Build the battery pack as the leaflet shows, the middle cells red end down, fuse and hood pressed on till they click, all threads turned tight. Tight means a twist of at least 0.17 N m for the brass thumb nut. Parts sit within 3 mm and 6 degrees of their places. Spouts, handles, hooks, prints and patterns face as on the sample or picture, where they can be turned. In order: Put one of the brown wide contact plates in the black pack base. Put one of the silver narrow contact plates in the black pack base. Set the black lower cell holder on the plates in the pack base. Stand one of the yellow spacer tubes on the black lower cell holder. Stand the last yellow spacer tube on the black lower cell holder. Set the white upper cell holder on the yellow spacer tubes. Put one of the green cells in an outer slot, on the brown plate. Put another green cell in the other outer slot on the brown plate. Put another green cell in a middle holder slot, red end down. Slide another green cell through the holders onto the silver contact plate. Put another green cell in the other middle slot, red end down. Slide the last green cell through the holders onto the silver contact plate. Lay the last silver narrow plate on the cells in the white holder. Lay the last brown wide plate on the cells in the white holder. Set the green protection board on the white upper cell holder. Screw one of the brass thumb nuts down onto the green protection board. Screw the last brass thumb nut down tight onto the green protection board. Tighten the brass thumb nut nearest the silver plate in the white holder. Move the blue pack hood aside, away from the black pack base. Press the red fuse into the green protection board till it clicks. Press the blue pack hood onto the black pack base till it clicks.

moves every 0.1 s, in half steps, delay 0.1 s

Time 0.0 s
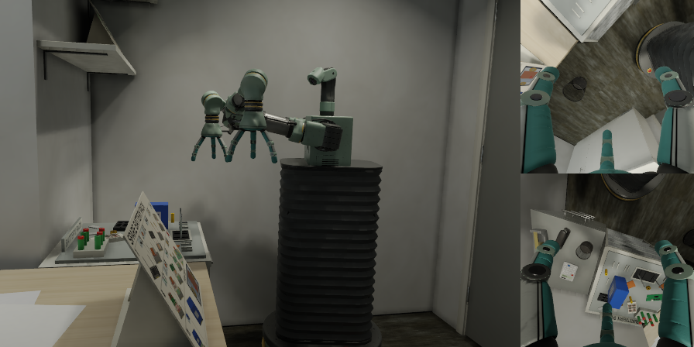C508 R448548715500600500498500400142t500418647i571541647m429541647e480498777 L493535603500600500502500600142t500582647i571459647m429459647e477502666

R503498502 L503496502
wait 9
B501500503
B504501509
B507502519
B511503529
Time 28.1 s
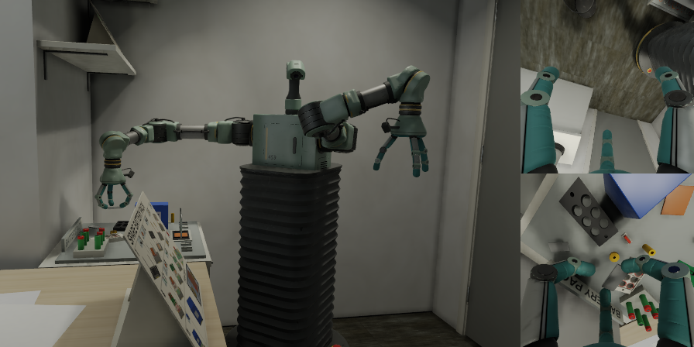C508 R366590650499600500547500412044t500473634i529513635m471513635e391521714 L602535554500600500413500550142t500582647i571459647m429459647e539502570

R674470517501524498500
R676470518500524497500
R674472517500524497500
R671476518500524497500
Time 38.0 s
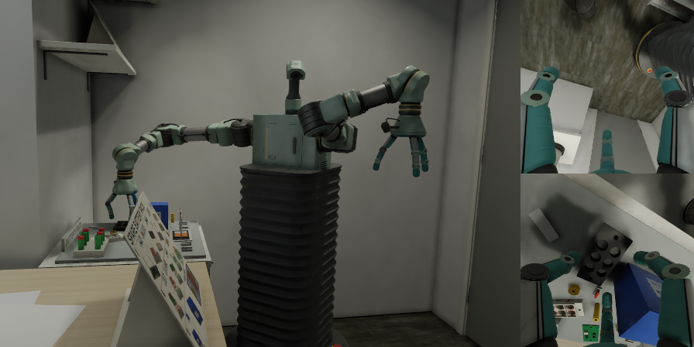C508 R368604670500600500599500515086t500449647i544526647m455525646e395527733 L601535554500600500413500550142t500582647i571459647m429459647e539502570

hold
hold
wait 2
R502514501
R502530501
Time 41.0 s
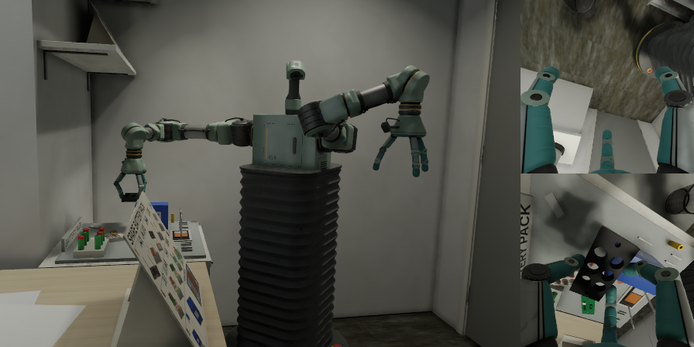C508 R381582665499600500599501516054t500456645i522520641m478520641e395522734 L601535554500600500413500550142t500582647i571459647m429459647e539502570

R667498440499496502500e481514421
R667498440499496502500e481512398
R660498442500494500500i493488496m507487496
R649498447500496500500
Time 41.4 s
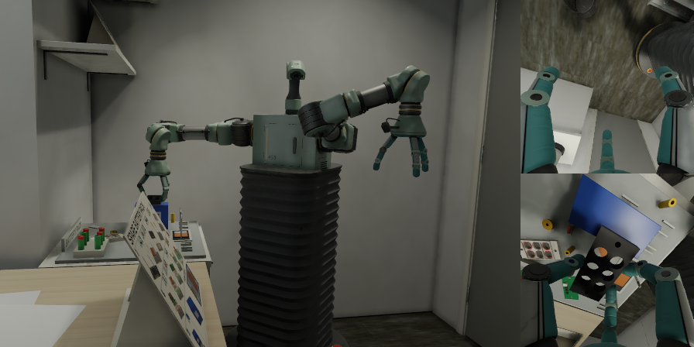C508 R406582655498600500598502518054t500456645i522520641m478520641e392524724 L602535554500600500413500550142t500582647i571459647m429459647e539502570

R625504456500496500500
R594514468
R560522480
R530520493
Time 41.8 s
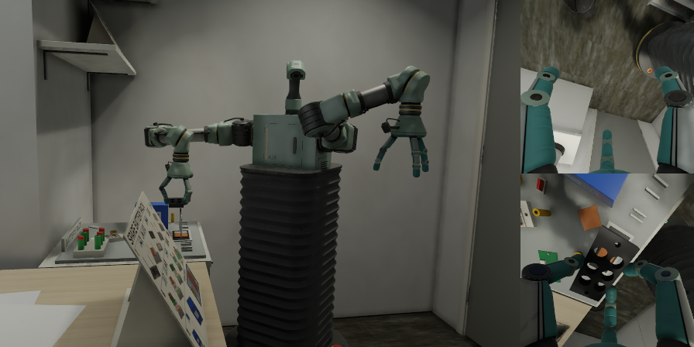C508 R428584647497600500598503520054t500456645i522520641m478520641e391528704 L602535554500600500413500550142t500582647i571459647m429459647e539502570

R513514500
R504508501
hold
R502502501
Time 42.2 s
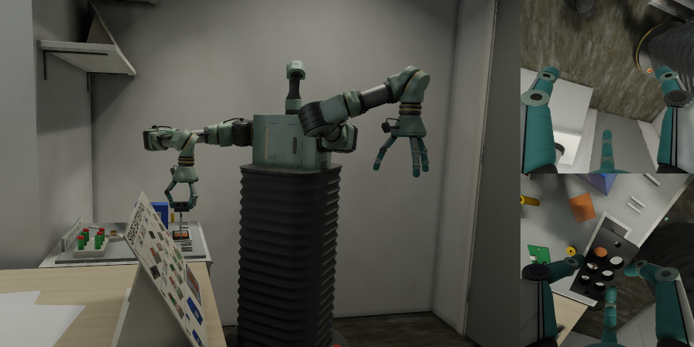C508 R431586646497600500598502520054t500456645i522520641m478520641e391529703 L602535554500600500413500550142t500582647i571459647m429459647e539502570

hold
hold
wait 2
R502498501
R501500498499502502500
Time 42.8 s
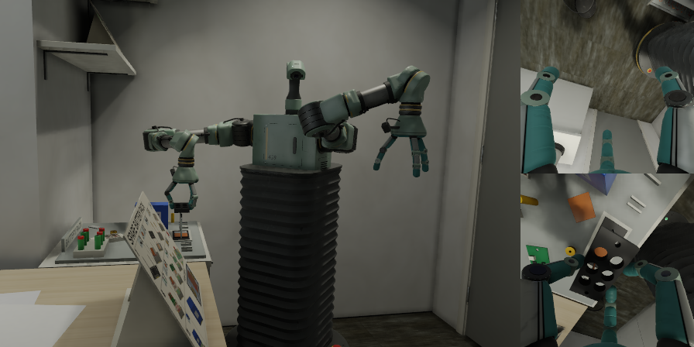C508 R431587646498600500598502520054t500456645i522520641m478520641e391529703 L602535554500600500413500550142t500582647i571459647m429459647e539502570

R501502498
R503504500
R502506501
R502508501
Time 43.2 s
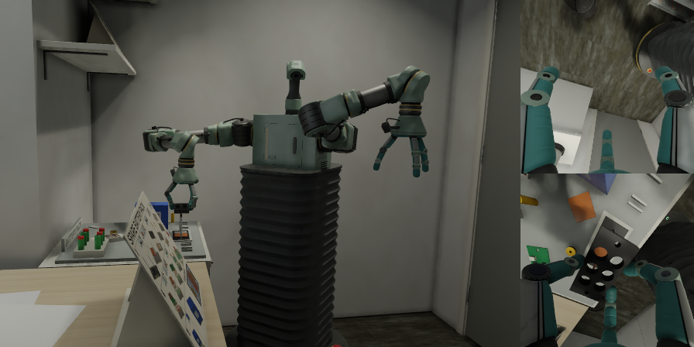C508 R431588646497600499598503519054t500456645i522520641m478520641e391530703 L602535554500600500413500550142t500582647i571459647m429459647e539502570

R502510501
R502510501
R502498501
hold
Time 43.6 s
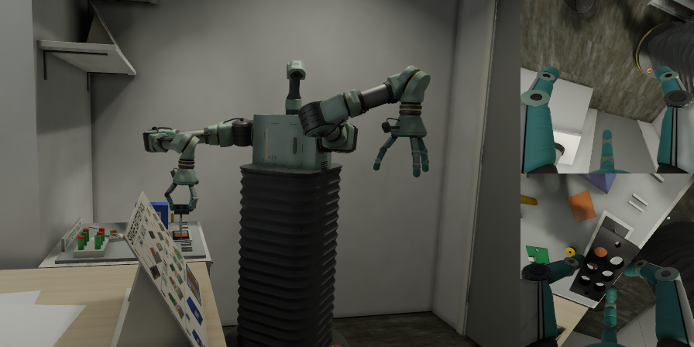C508 R431589646497600499598503519053t500456645i522520641m478520641e391530703 L602535554500600500413500550142t500582647i571459647m429459647e539502570

hold
Ri494487497m506486496
hold
hold
R500498503
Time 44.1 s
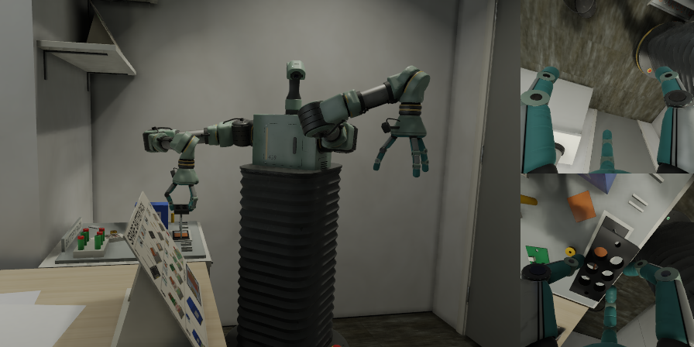C508 R431588646497600499598503519053t500456645i523520641m478520641e391530703 L602535554500600500413500550142t500582647i571459647m429459647e539502570

hold
R499500502
R500500500
R501500498
hold
R504500501
hold
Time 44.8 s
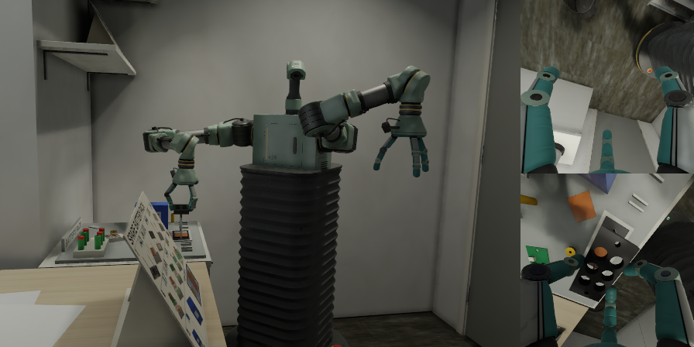C508 R430588645497600499598503519053t500456645i523520641m478520641e391530703 L602535554500600500413500550142t500582647i571459647m429459647e539502570

R505500504
R504500505
R501500506
hold
